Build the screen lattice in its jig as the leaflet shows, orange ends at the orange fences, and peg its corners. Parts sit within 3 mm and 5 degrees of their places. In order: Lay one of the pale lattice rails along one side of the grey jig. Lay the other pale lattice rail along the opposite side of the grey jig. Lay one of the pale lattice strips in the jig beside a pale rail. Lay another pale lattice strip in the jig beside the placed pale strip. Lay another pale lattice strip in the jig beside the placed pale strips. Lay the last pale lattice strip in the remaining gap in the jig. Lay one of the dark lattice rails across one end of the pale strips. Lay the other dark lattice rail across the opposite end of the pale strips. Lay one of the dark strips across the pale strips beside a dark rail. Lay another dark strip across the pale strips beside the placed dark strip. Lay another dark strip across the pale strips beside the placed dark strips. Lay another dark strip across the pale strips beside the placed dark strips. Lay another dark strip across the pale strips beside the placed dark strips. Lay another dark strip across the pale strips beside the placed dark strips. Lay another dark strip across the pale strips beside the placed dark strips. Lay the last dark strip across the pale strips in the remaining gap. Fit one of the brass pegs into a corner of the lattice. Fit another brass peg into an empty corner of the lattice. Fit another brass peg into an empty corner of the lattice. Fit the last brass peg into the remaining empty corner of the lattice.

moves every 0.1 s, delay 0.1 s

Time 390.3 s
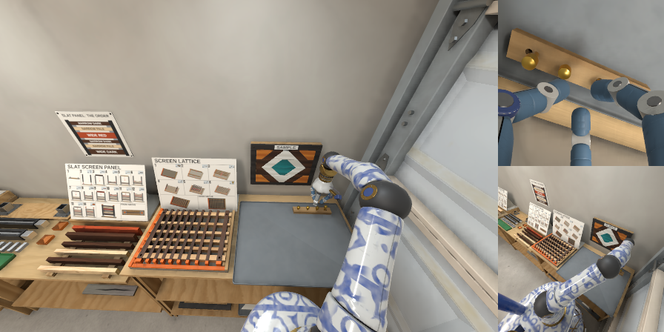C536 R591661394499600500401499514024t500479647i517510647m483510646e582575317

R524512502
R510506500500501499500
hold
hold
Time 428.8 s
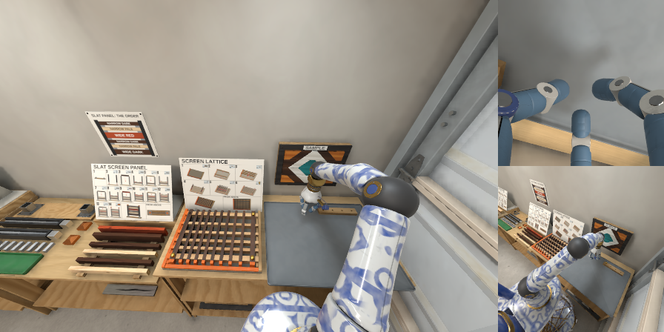C536 R580667387498600499401498515025t500480646i518510646m482510646e581570314

R557504520501501499500
R548507517501502499500
R532507512
R516506507
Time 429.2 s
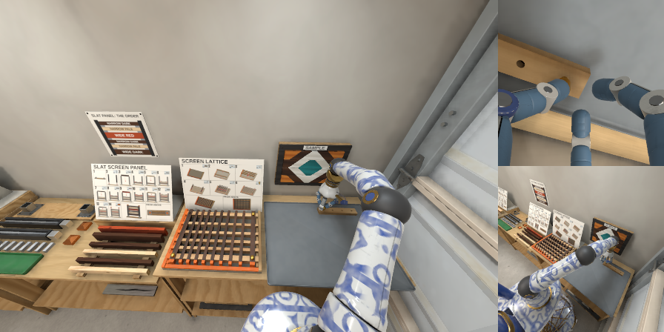C536 R599669394498600499401498517025t500480646i518510646m482510646e586580318

hold
hold
hold
R500500500
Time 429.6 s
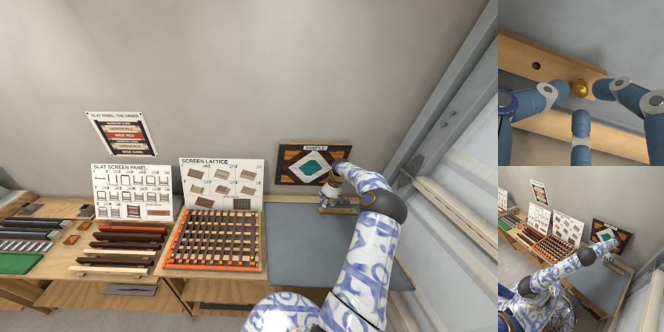C536 R601670395499600500401499517025t500480646i518510646m482510646e587583319

hold
R500502500
R500504500
R500508500
R500510500
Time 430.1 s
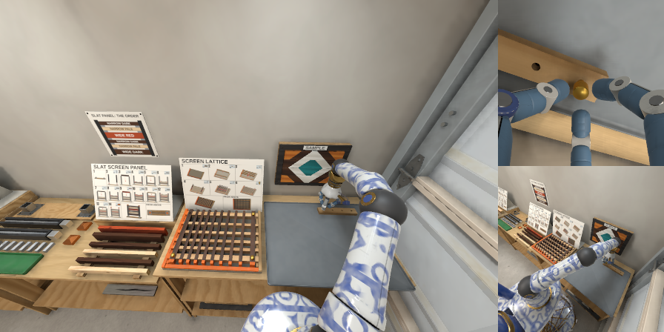C536 R602671395499600500401499517025t500480646i518510646m482510646e587583319

R500509501
R500506500
R500503500
hold
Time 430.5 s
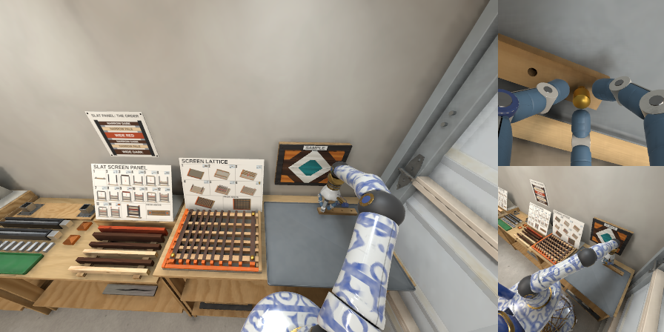C536 R602674395499600500401499517025t500480646i518510646m482510646e587585320

hold
Rt500502500i498499500m502499500
Rt500504500i496498500m504498500
Rt500504500i496498500
Rt500504500i496498500m504497500
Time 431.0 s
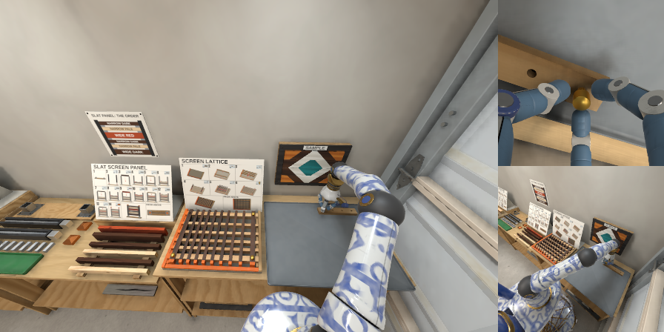C536 R602675395499600500401499517021t500481646i516509647m484510647e587585320

Rt500504500i496498500m504497500
Rt500504500i496498500m504497500
Rt500501500i499500500m501500500
Rt500505497i492496495m508496495
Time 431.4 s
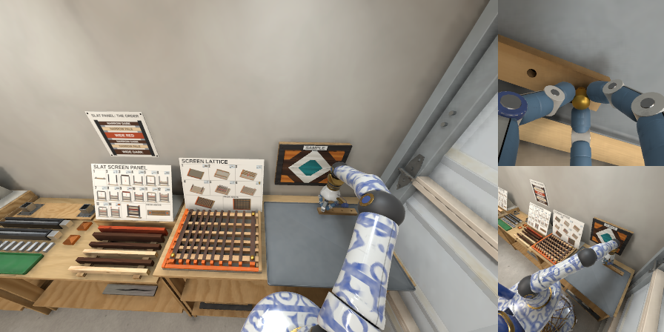C536 R602675395499600500401499517013t500486647i513507647m487507647e587585320

Rt500510494i485492490m515492490
Rt500514492i481489487m519489487
Ri482490489
Rm518490489
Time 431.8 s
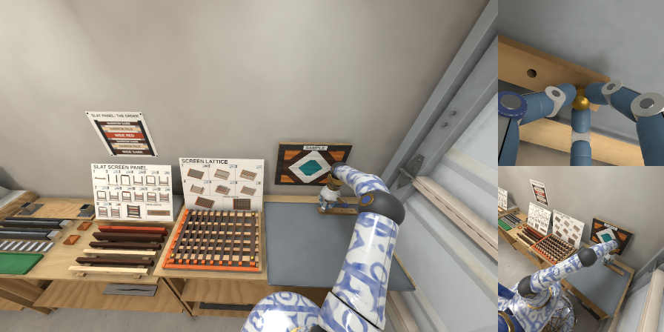C536 R602675395499600500401499517010t500487645i511506646m488507646e587585320

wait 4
R499498500
R499495500
R499489500
R495477499e500489494
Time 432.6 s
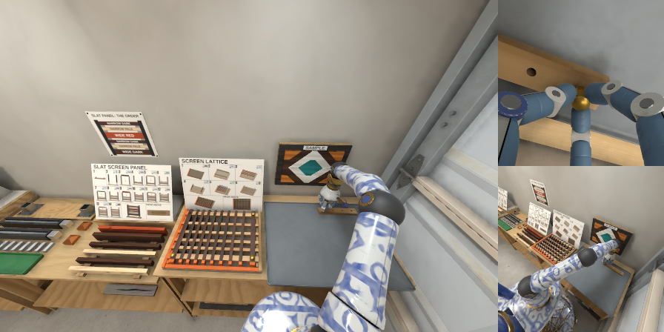C536 R601674395499600500401499517010t500487645i511506646m488507646e587585320

R486467498500499500500
R469468497500498500500
R453476495500498500500
R440486493500497500500
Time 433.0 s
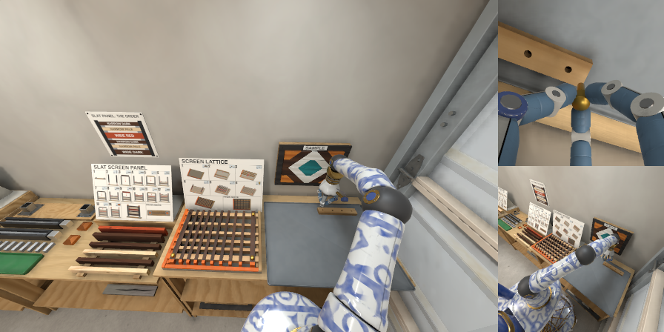C536 R595663395499600500401499516010t500487645i511506646m488507646e585577317

R436495491500496501500
R433499490499496501500
R433500490499497501500
R433500490500497500500
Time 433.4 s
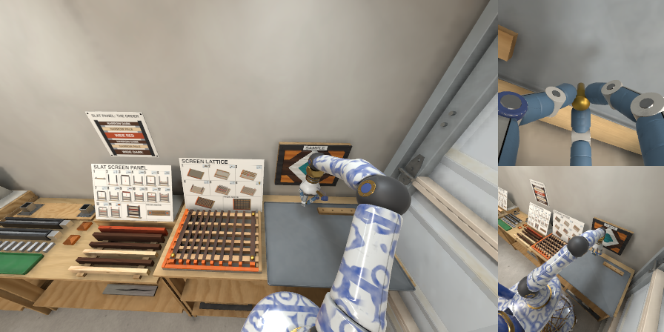C536 R568660391499600500401499511010t500487645i511506646m488507646e575567315

R433499490500496500500
R433499489499496501500e476494505
R433499490499496501500e476497506
R434500491500496501500e473499507
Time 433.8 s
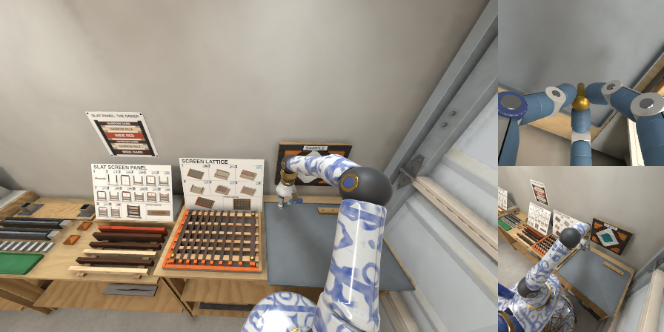C536 R537659386499600500400499505010t500487645i511506646m488507646e561562317

R433500491500496501500e470501509
R433499493500497500500e469504510
R433499495500497500500
R432500496500496501500
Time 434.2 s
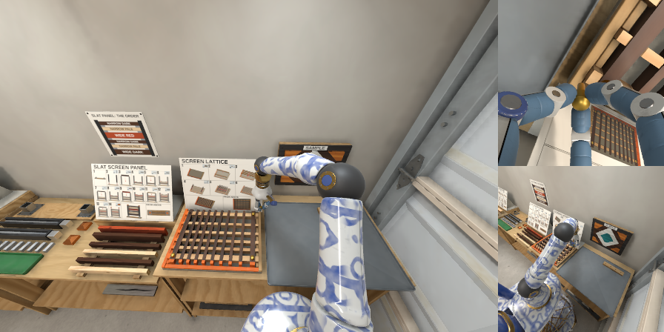C536 R508659382500600500400500500010t500487645i511506646m488507646e547563321

R433499498500496501500
R432499501500496500500
R434500503500497500500
R440500505501497501500
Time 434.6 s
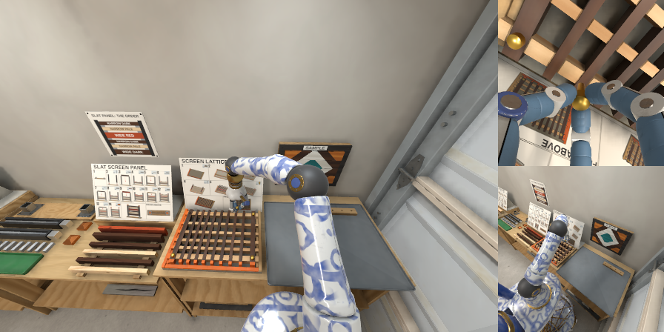C536 R483659382500600499400500495010t500487645i511506646m488507646e535568325

R450500505501497501500
R466500504
R482500503
R494500502
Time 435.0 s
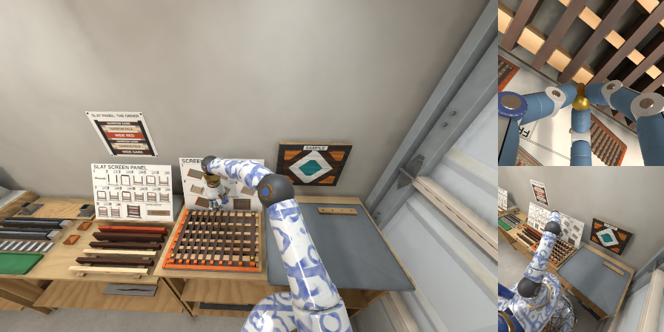C536 R462659383500600499400500491010t500487645i511506646m488507646e519578328

hold
hold
hold
B500501500
R500499500 B500506500
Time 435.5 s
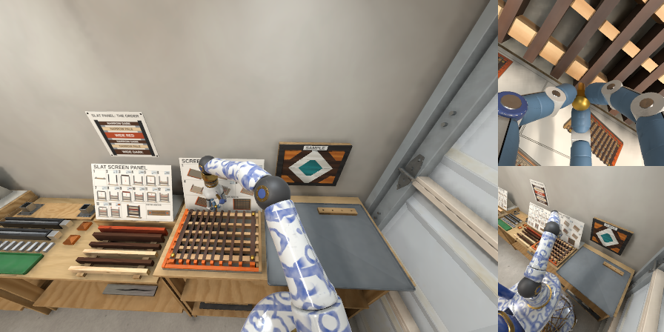C536 R460659384499600499400499491010t500487645i511506646m488507646e518579328

B500515500
B500526501
B500535501
B500541501
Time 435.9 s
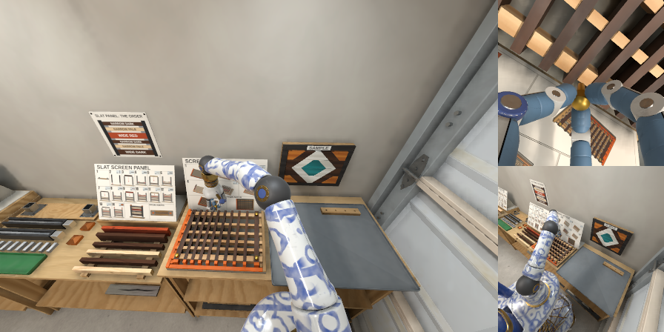C536 R460659384499600499400499491010t500487645i511506646m488507646e517579328

B499545501
B499544501
B500541500
B500534500
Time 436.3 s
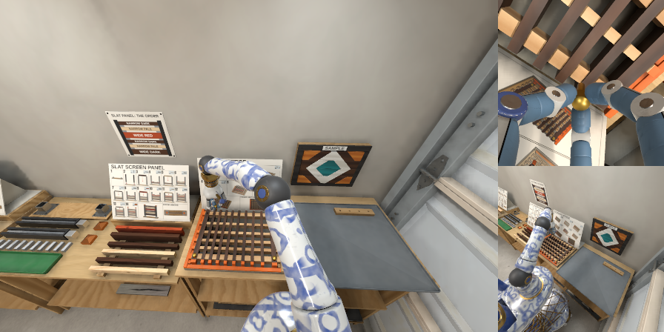C536 R461659384499600499400499491010t500487645i511506646m488507646e518579329

B500526501
Rm517489489 B500515501
hold
hold
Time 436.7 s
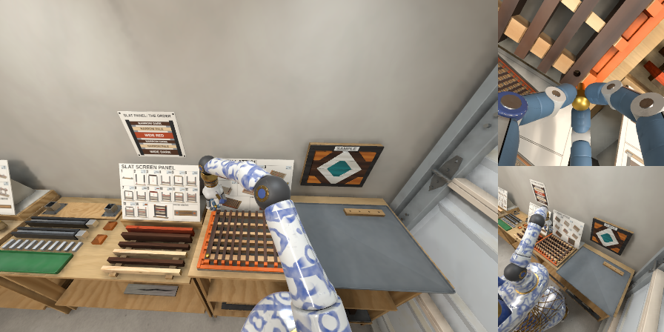C536 R461659384499600499400499491010t500487645i511506646m488506646e518579328

hold
hold
hold
hold
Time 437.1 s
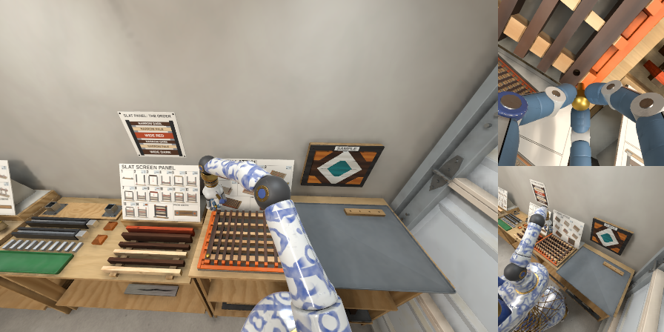C536 R460659384499600499400499491010t500487645i511506646m488506646e518579328

R502503500
R503507501
R503510501
R502511501500500499500
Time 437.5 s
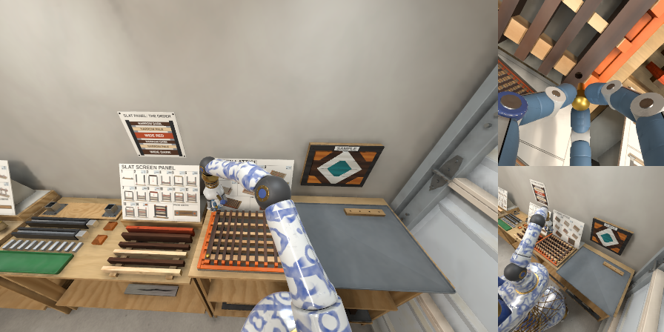C536 R461662384499600499400499491010t500487645i511506646m488506646e518580329

R501510500
R500507500
hold
hold
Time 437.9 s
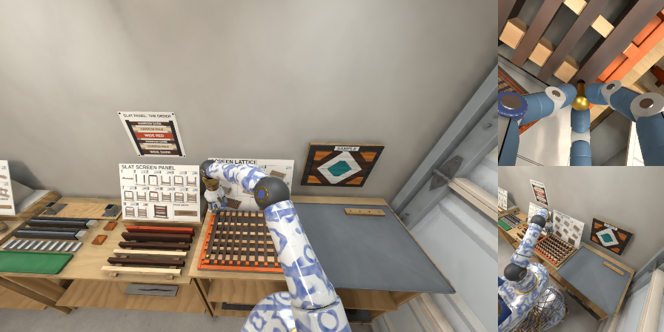C536 R462665384500600499400500491010t500487645i511506646m488506646e518581329

hold
R500500500
R500502500
R500503500501500501500
R500504500
R501504500
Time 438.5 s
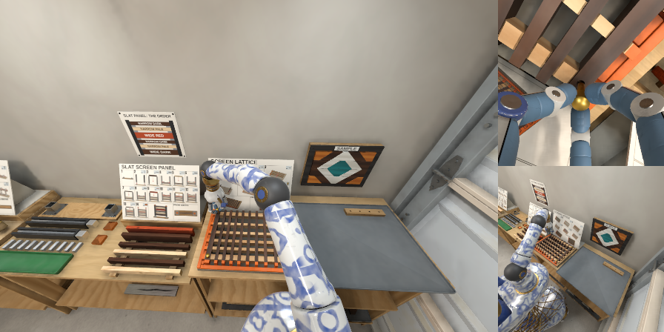C536 R461666384499600500400499491010t500487645i511506646m488506646e518581330

R500504500
R500504500
R500504500
R501504500
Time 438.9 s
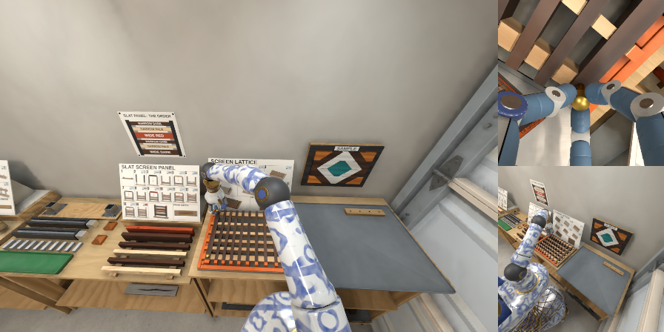C536 R461668384499600500400499491010t500487645i511506646m488506646e518582330

R501504500
R500504500
R500505500
hold
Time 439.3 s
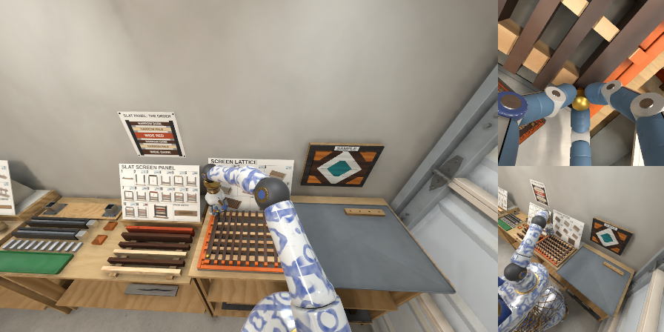C536 R461669384499600500400499491010t500487645i511506646m488506646e518582330

hold
R500500500
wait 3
Rt500510495i487493492m514492492
Rt500503499i495498498m505497498
Rt500499500i501500500m499500500
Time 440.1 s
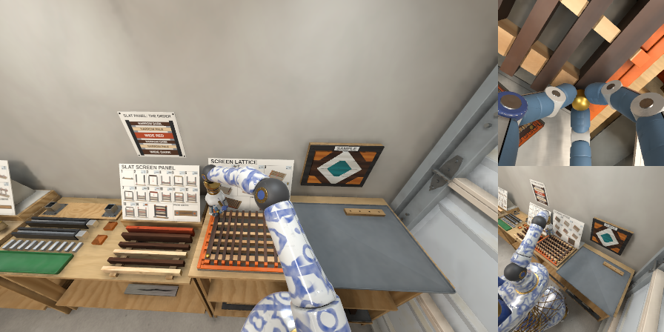C536 R461670384499600500400499491010t500487645i511506646m488506646e518583330

Rt500499500i501501500m499500500
Rt500498499i501501499m499501499
Rt500498499i502501499m498501499
Rt500497500i503502500m497502500
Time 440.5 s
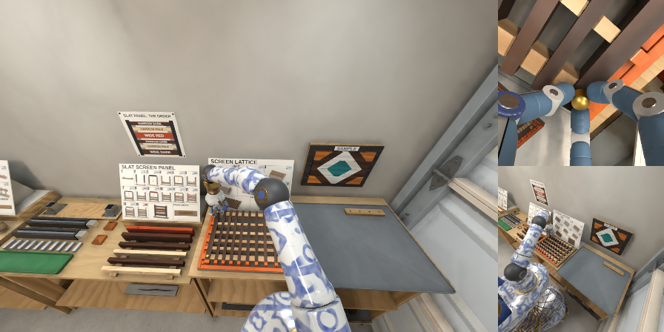C536 R461670384499600500400499491015t500485646i513507646m486507646e518583330

hold
Rt500498501i503502501
R500499500t500498501
R500498500m499501500
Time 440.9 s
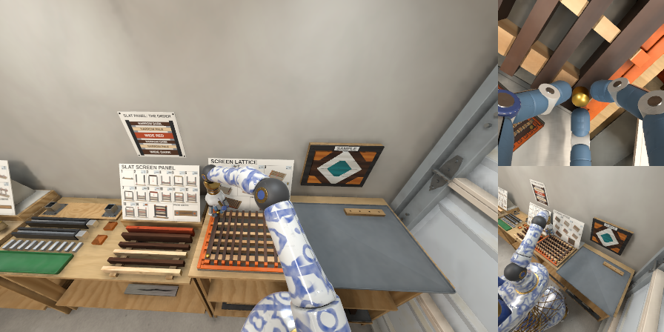C536 R461670384499600500400499491022t500481646i517509646m484509646e518583330

hold
Rt500499500
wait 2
R500496500t500494500i505503500m495503500
R501489499t500489500i510506500m490506500
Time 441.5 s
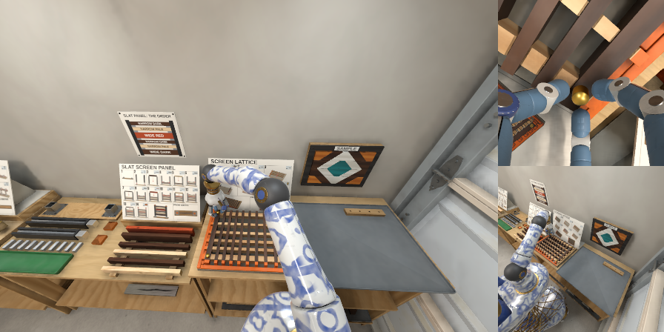C536 R461670384499600500400499491024t500480646i517510646m483510646e518583330

R502475498t500484500i514508500m486508500
R506462497i512507500m488507500
R519457491t500493500
R534459484499501500500
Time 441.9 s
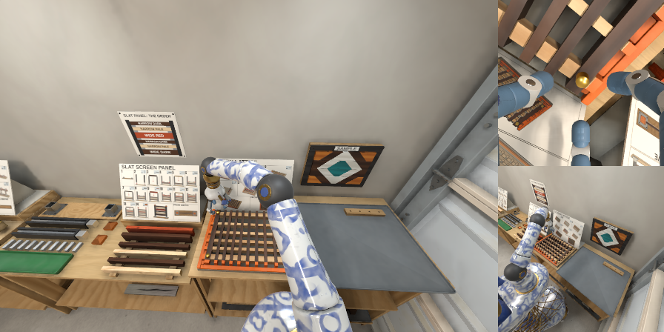C536 R465656383499600501400499491057t500463647i532518646m468518646e522574326

R548472478
R557485473499501500500
R561495471499501500500e544466472
R562498470499501499500
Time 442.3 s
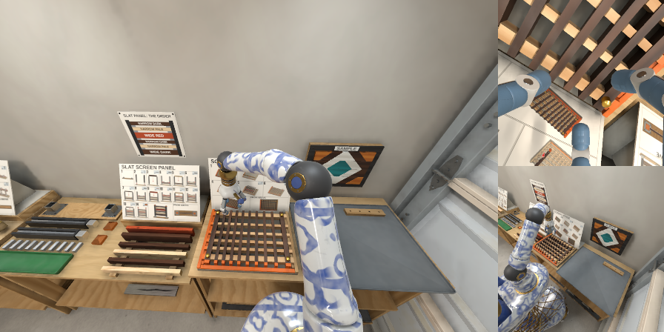C536 R487648372498600501400499493060t500462647i533519646m467519646e539557315

R563500470498502499500
R563500470
R563500470499501500500
R562500470499501500500
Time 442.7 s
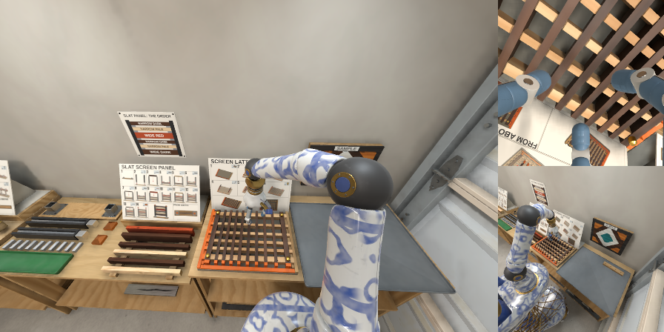C536 R513648360499600501400499494060t500462647i533519646m467519646e552545299

R562500470
R561500471499502500500
R563500471
R562500471499501499500
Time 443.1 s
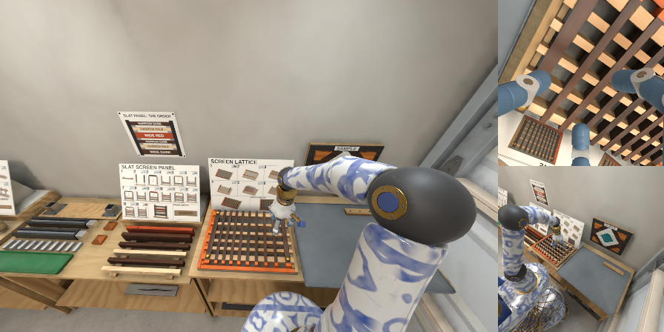C536 R536648349498600501400498497060t500462647i533519646m467519646e555540286

R562500471498501499500
R562500470
R562500470499502499500
R563499470
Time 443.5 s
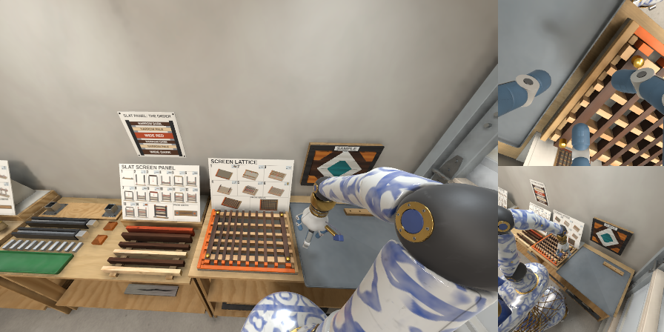C536 R562648337498600500400498498060t500462647i533519646m467519646e555536274

R562499471
R562500471499501499500e514501490
R557500473
R548500477500501499500
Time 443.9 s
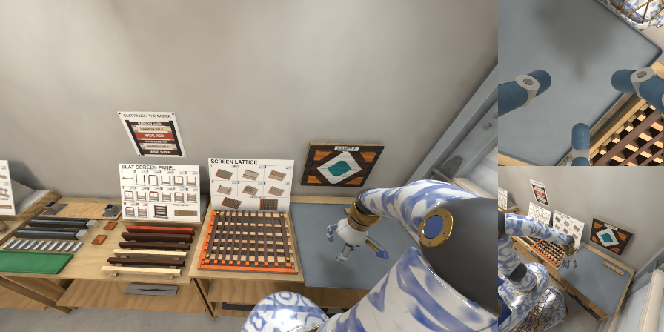C536 R590648324499600500400499500060t500462647i533519646m467519646e559536268

R532500485500501499500
R517500492
R507500497
hold
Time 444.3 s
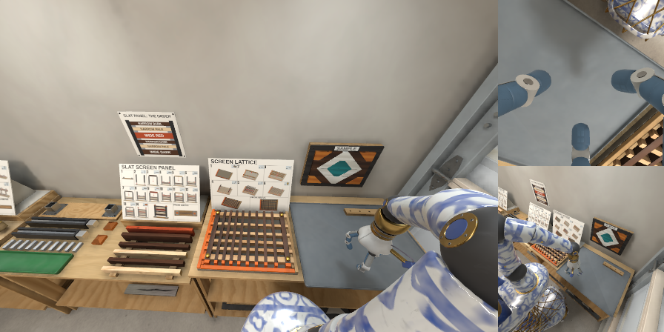C536 R599648320499600500400499501060t500462647i533519646m467519646e562537267

hold
hold
hold
hold
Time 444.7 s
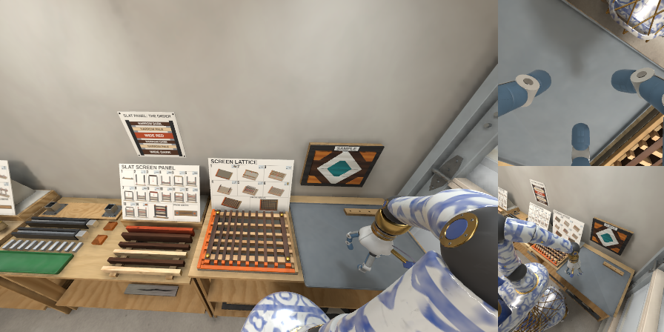C536 R599648320499600500400499501060t500462647i533519646m467519646e562537267

hold
hold
hold
hold
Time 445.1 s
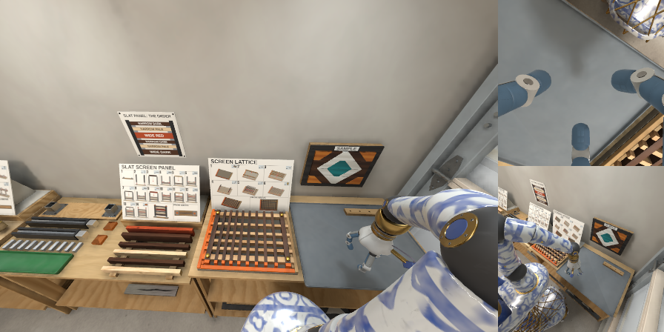C536 R599648320499600500400499501060t500462647i533519646m467519646e562537267

done
